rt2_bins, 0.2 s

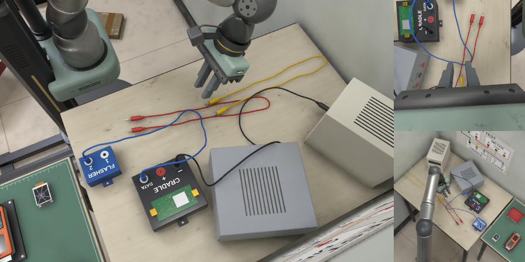R 266 -470 154, -42 -4 -91, -6 100 -1, 23. Base. Camera 80 -816 757, 19 38 -90, 91 -42 1

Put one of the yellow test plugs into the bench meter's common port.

0 167 129 116 127 165 129 203 128 128 128
